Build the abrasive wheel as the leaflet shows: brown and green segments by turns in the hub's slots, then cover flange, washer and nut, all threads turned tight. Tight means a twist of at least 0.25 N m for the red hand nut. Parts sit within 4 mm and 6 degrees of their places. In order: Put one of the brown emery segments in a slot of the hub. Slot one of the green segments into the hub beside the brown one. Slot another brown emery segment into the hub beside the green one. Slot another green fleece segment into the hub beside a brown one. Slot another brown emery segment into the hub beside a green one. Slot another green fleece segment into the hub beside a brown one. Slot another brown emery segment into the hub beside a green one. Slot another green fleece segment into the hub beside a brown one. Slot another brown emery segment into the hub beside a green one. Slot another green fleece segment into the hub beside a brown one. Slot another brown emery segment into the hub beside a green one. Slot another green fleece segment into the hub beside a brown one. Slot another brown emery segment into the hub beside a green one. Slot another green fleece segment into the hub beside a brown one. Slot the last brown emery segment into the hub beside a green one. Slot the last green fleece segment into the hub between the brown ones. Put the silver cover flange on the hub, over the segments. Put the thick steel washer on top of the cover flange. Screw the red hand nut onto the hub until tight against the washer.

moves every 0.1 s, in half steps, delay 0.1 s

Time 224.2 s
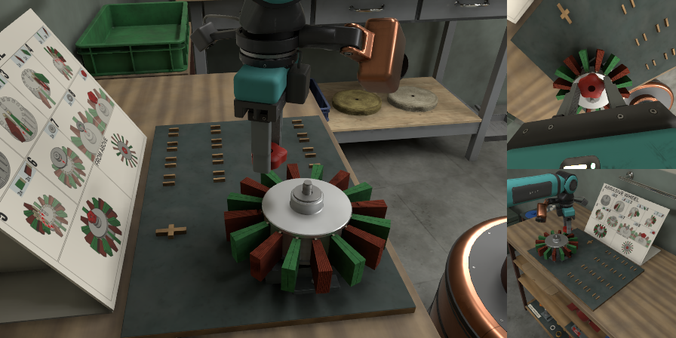C535 R505574362500600500520500598044

R565500472500440500500
R538500484501464498500
hold
hold
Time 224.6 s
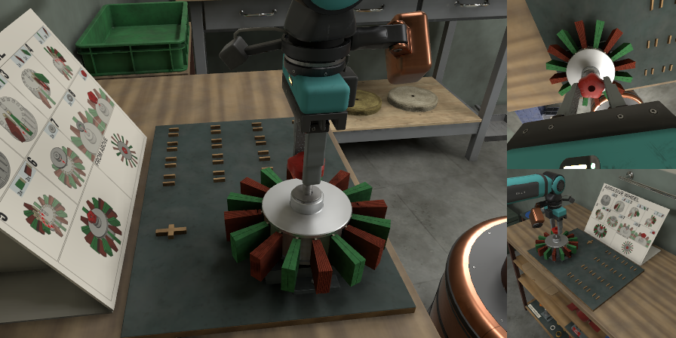C535 R515575357500600500486500599044

hold
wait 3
R502502501
R500508500
R500512500
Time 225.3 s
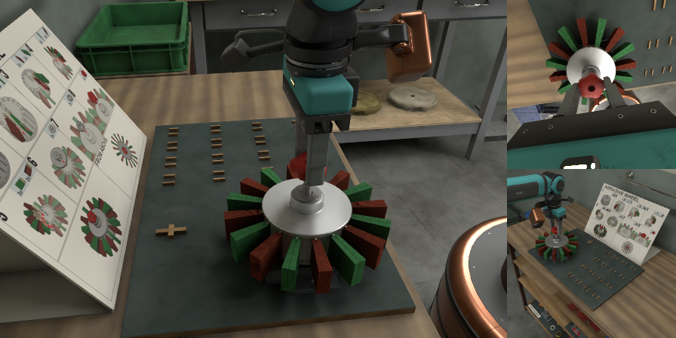C535 R515575357500600500485500599044

R502514501
R502514501
R502514501
R502510501
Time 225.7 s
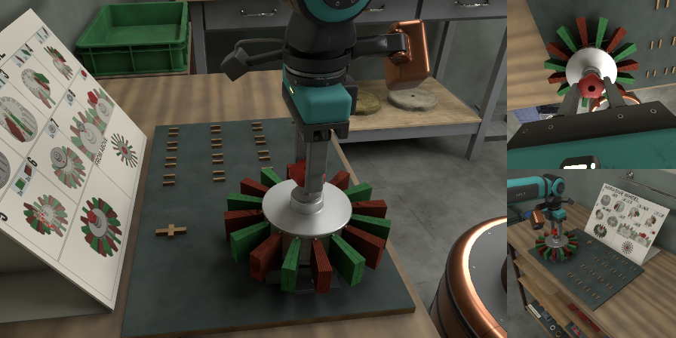C535 R515578356500600500485500599044

R502506501
hold
hold
R502500501499534502500
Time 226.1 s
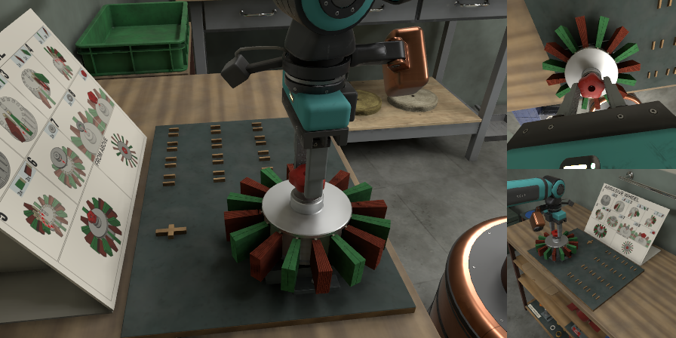C535 R515579356500600500485500599044

R502500501499570502500
R502500501499608502500
R502500501500628500500
R502500501499640502500
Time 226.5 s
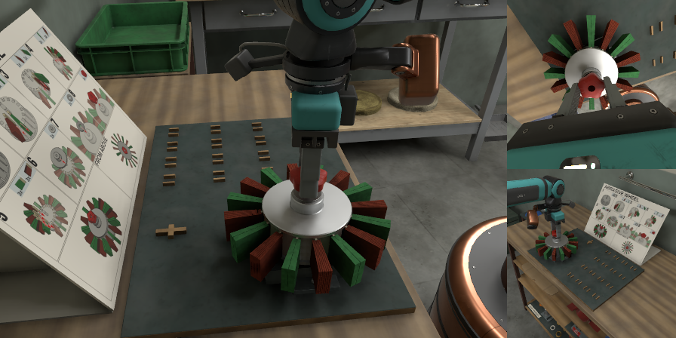C535 R515579356500600500515500599044

R502500501499646502500
R501500503499648502500
R501500503497648501500
R501500503499648502500
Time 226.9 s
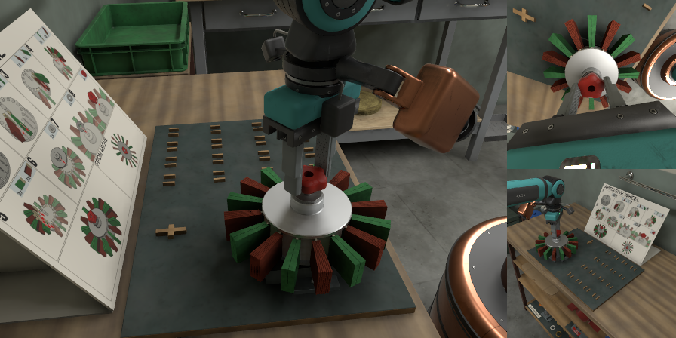C535 R515579356500600501586499551044

R502500501499648502500
R502500501499648502500
R502500501499648502500
R502500501499650502500
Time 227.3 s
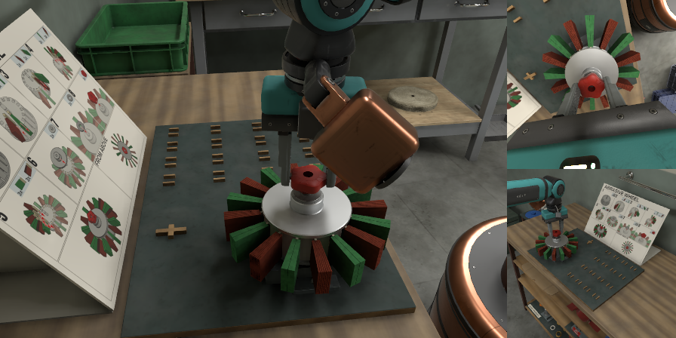C535 R515579356501600500598500482044

R502500501499650502500
R502500501500648500500
R502500501500648500500
R502500501502648501500
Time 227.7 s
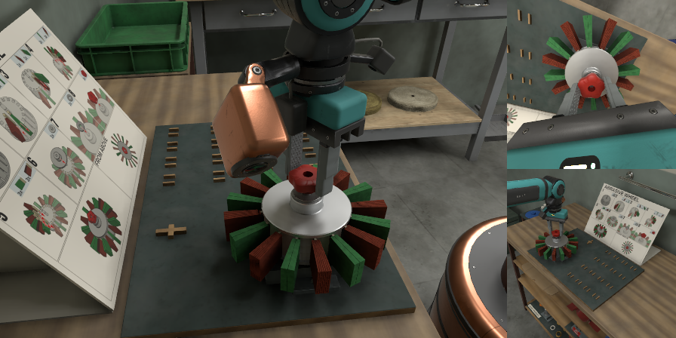C535 R515579356501600500545500410044

R502500501502648501500
R502500501500648500500
R502500501500648500500
R504500502500650500500
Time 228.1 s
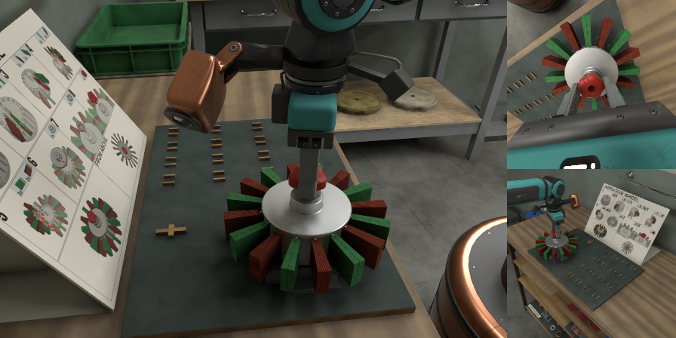C535 R515579356500600500465500406044

R504500502500650500500
R504500502500648500500
R502500501500648500500
R502500501501648498500
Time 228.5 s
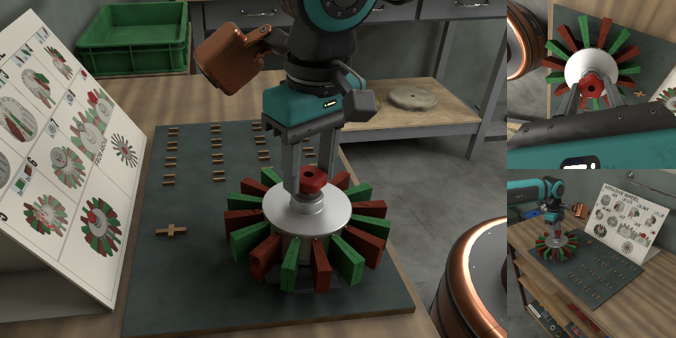C535 R515579356500600500412500453044

R501500503501648498500
R503500503500648500500
R503500503500646500500
R504500502500638500500
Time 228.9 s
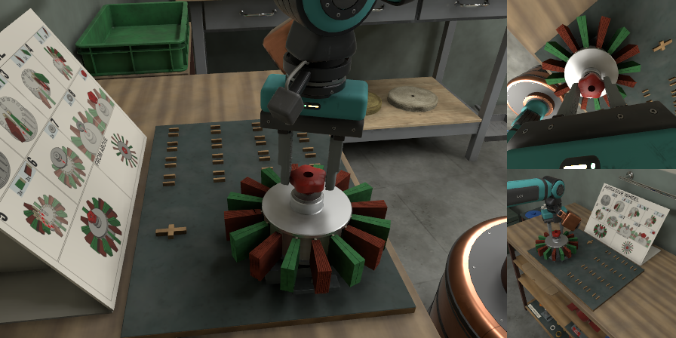C535 R515579356500600500405500532044

R504500502498622499500
R504500502498584499500
hold
hold
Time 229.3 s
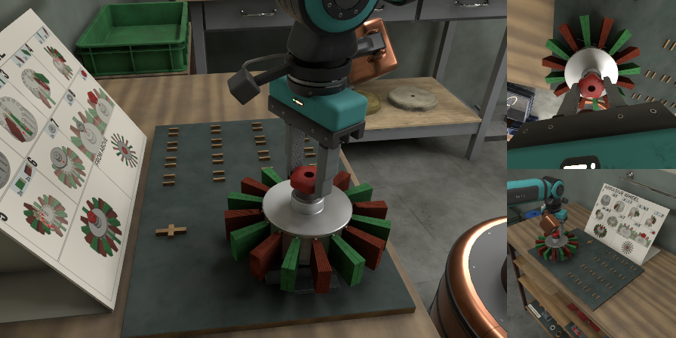C535 R515580356499600500447500585044

hold
hold
hold
R504500502501502498510
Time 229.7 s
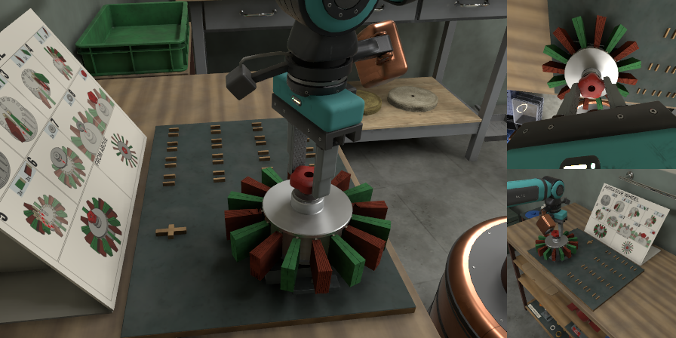C535 R515580356499600500454500589044

hold
hold
hold
R501496503498494499500
R501496503498464499500
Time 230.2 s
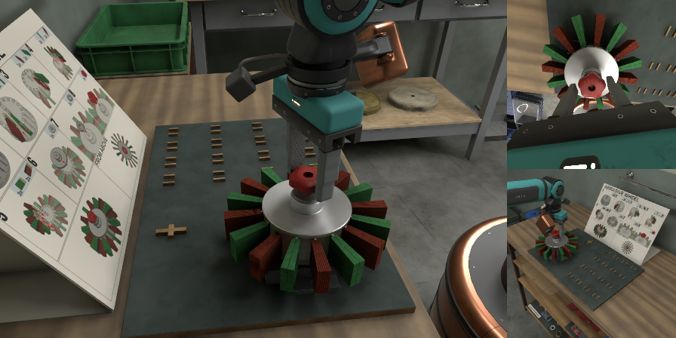C535 R515580356500600500454500589054

R501496503500428500500
R502498501500394500500
R502498501500370500500
R502498501500358500500
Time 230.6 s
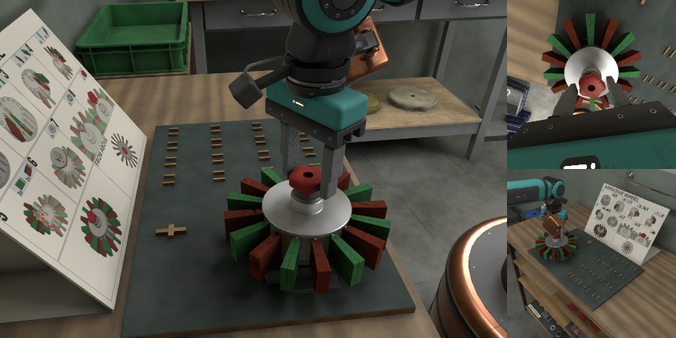C535 R515580356500600500429500571054

R502496501499352502500
R502496501499350502500
R504496502499350502500
R503498503499350502500
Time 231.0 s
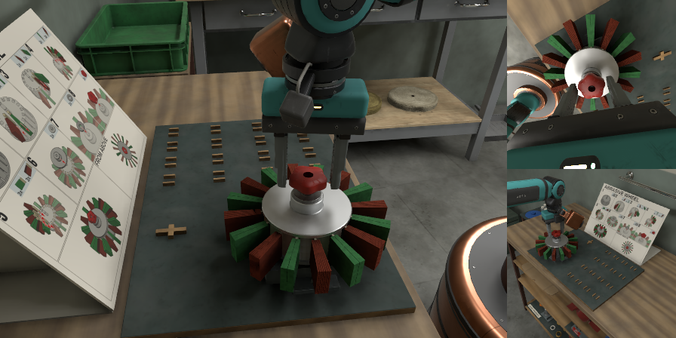C535 R515580356501600500400501498054

R503498503499350502500
R501498503499350502500
R502496501500350500500
R502496501500350500500
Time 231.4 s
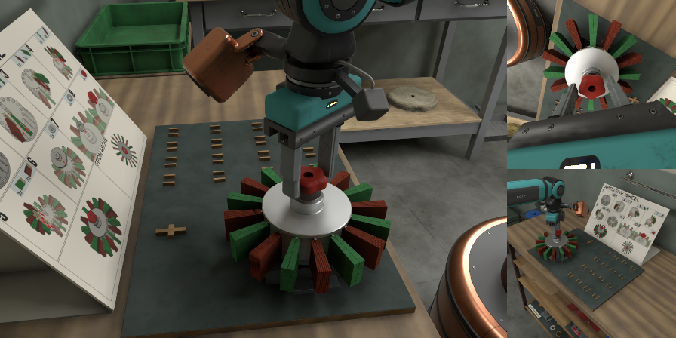C535 R515580356500600500434500425054

R502498501500350500500
R502498501498350499500
R501498503498350499500
R501496503498350499500
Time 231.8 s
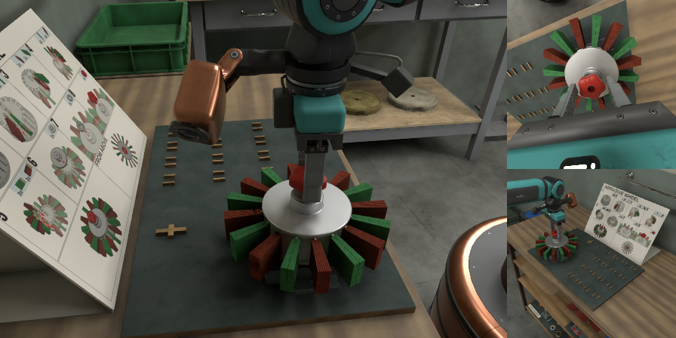C535 R515580356500600501512501401054

R501496503497350501500
R504496502498350499500
R504498502500350500500
R502498501500350500500
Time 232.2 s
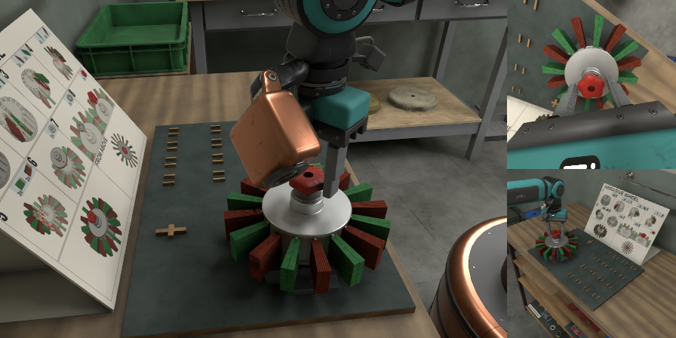C535 R515580356500600500582500443054

R502498501500350500500
R501498503500350500500
R501498503500350500500
R501496503501350498500
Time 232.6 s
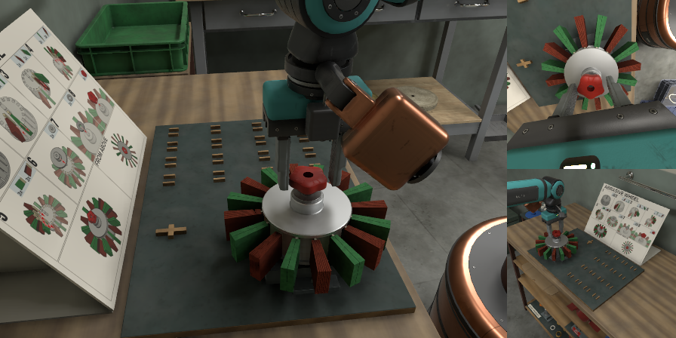C535 R515580356499600500597500522054

R502496501501352498500
R502496501501362498500
R502498501500378500500
R502498501500416500500
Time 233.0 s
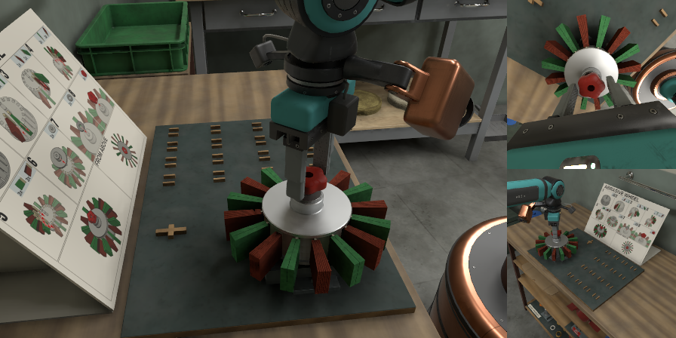C535 R515580356500600500550500587054

hold
hold
hold
hold
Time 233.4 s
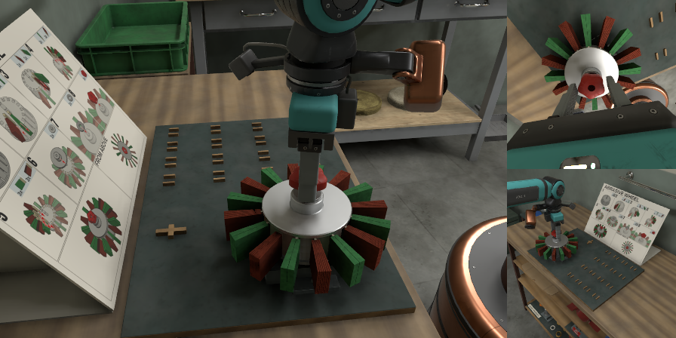C535 R515580356500600500516500599054

hold
R501498503500500500460
R501498503500500500460
R501498503500500500460
R502498501500500500490
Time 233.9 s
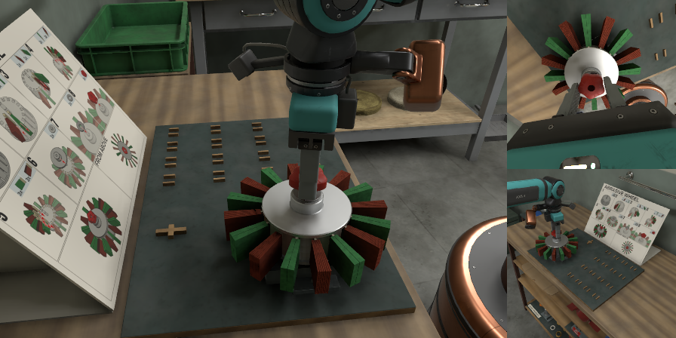C535 R515580356500600500515500599044

R502498501500504500490
R502498501500534500490
R502498501500570500500
R502498501500606500500
R501498503500630500500
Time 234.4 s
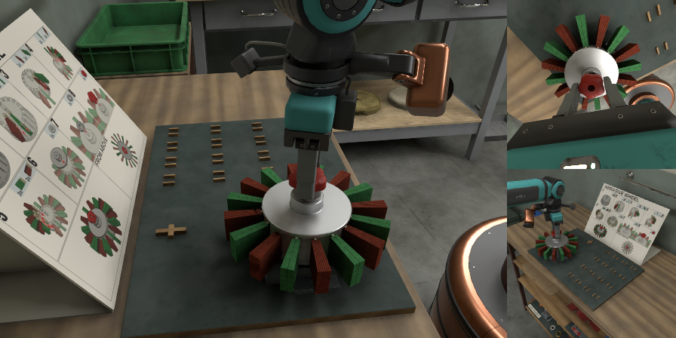C535 R515580356500600500530500595044

R503498503500642500500
R503498503500648500500
R503498503500650500500
R503498503500650500500
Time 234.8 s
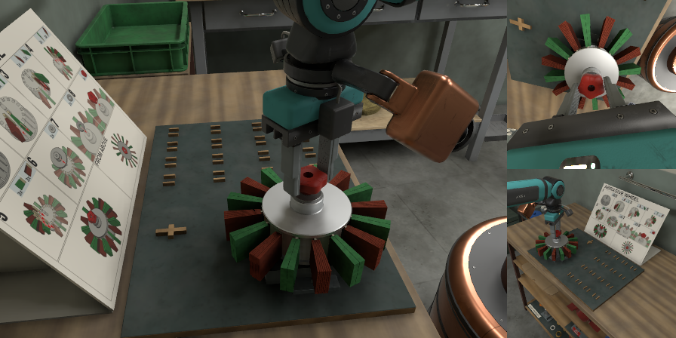C535 R515580356500600500592500540044

R503498503500650500500
R503498503500650500500
R504498502500650500500
R504498502500650500500
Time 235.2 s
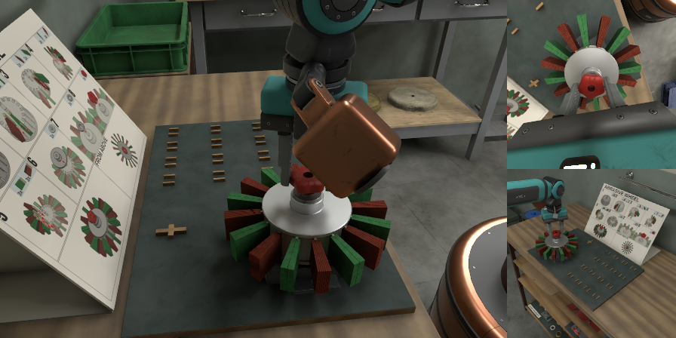C535 R515580356500600500595500469044

R504498502500650500500
R504498502500650500500
R504498502500650500500
R504498502500650500500
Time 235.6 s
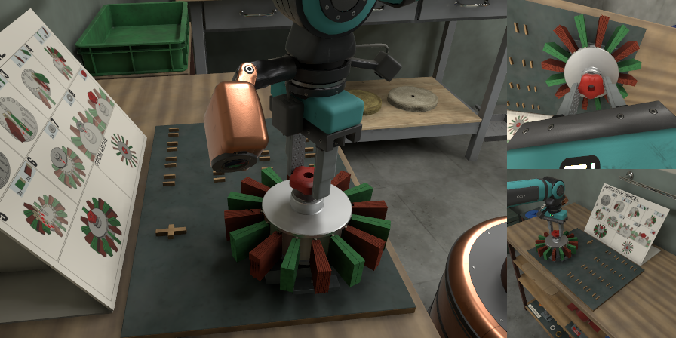C535 R515580356500600500540500409044

R504498502500650500500
R504498502500650500500
R504498502500650500500
R504498502500650500500
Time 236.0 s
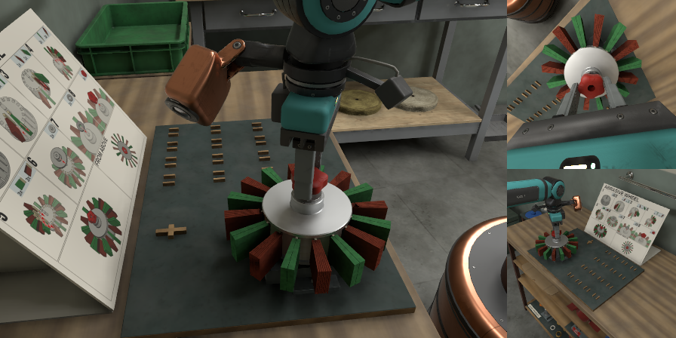C535 R515580356500600500459500409044

R504498502500650500500
R502498501498652499500
R502498501498652499500
R502498501499650497500
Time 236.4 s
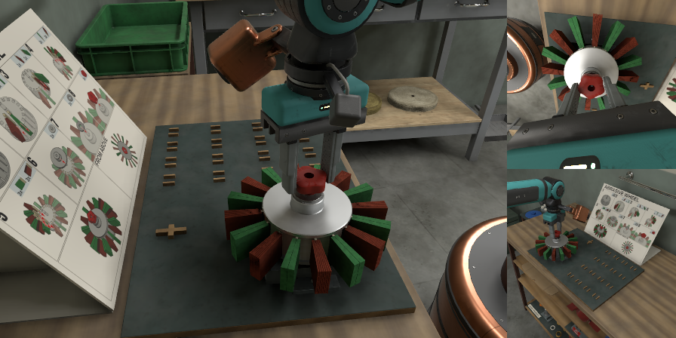C535 R515580357499600500405499469044

R503498499501650498500
R503498499500648500500
R502496501500638500500
R502498501498622499500
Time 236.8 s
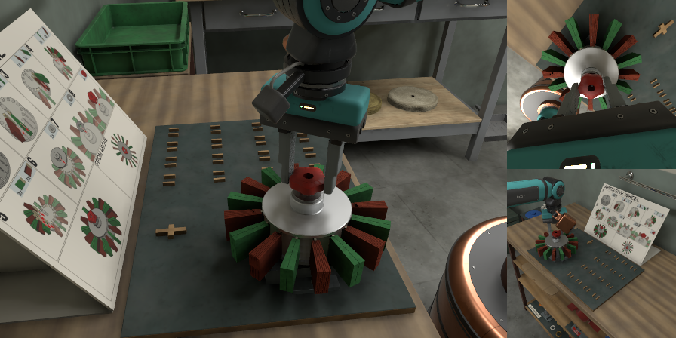C535 R515580356500600500413500550044

R502496501498584499500
hold
R502496501500518500500
hold
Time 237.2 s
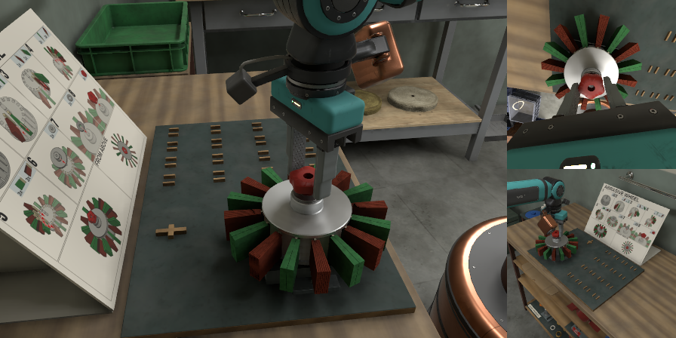C535 R515580356500600500452500588044

hold
hold
R502496501500500500510
hold
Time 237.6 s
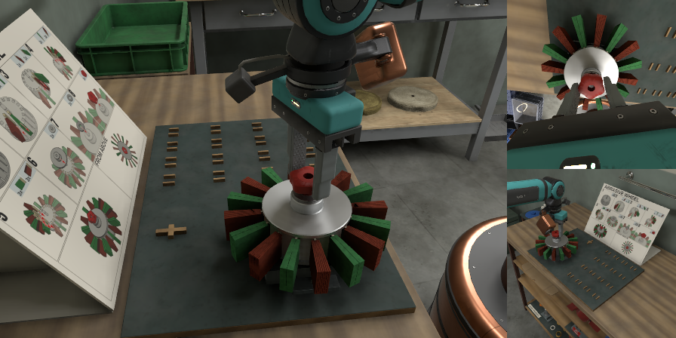C535 R515580356500600500454500589044

hold
hold
R503498503500494500500
R503498503500466500500
R502498501500430500500
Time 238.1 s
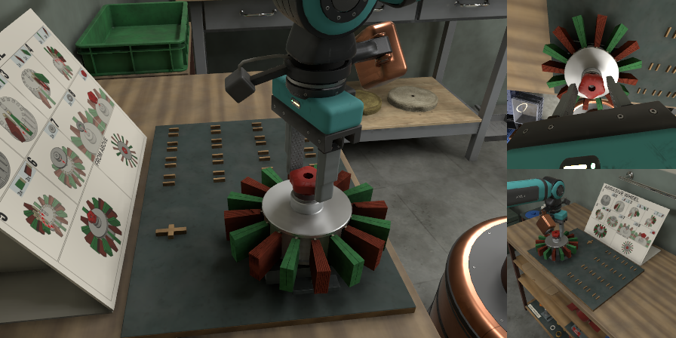C535 R515580356500600500453500588054

R502498501500394500500
R502498501500370500500
R502498501500358500500
R502496501499352502500
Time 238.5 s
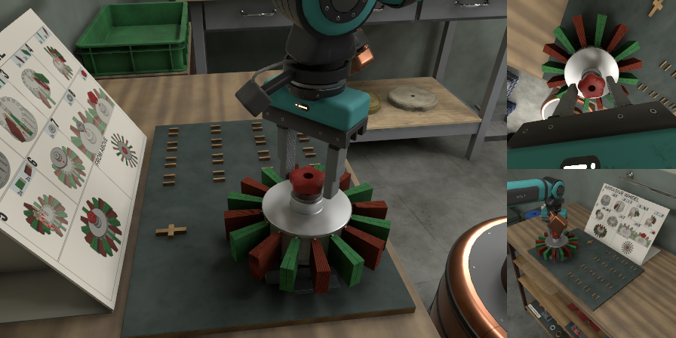C535 R515580356500600500417500556054

R502496501499350502500
R503496503499350502500
R503498503500350500500
R501498503500350500500
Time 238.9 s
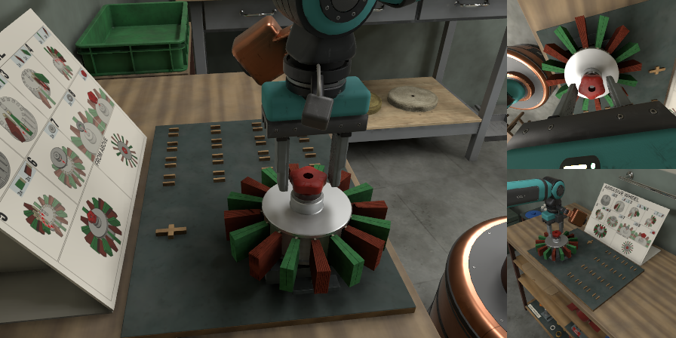C535 R515580356500600500403500477054

R502498501500350500500
R502498501499350502500
R504496502499350502500
R503496503497350501500
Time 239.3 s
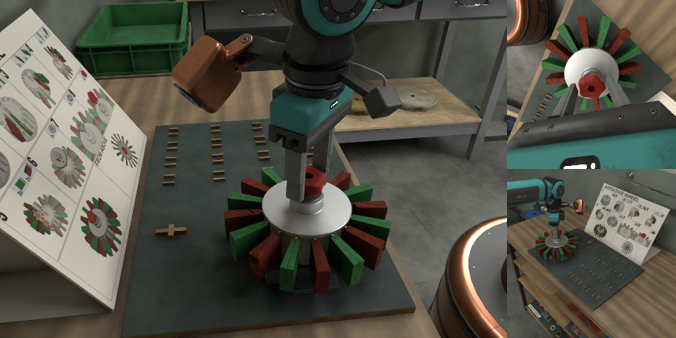C535 R515580356500600501452501413054

R501496503498350499500
R501498503500350500500
R502498501500350500500
R502498501500350500500
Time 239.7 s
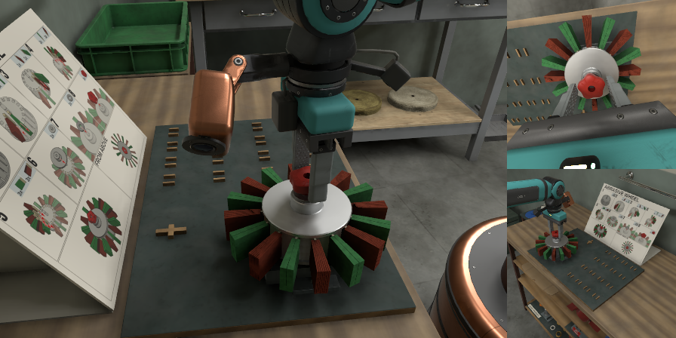C535 R515580356500600500533500405054

R502496501498350499500
R501498503498350499500
R501498503498350499500
R501498503500350500500
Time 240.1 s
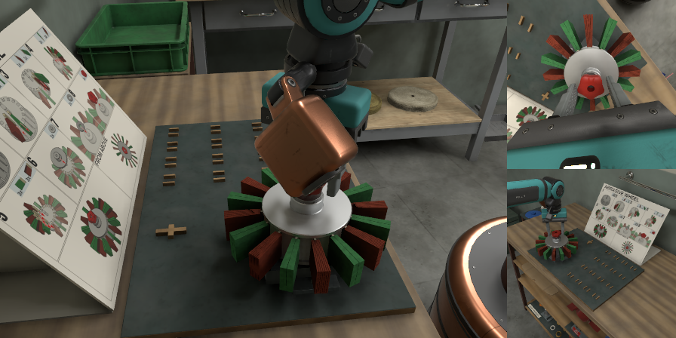C535 R515580356500600500592500461054

R502496501500350500500
R502496501500350500500
R502496501500350500500
R502498501501352498500
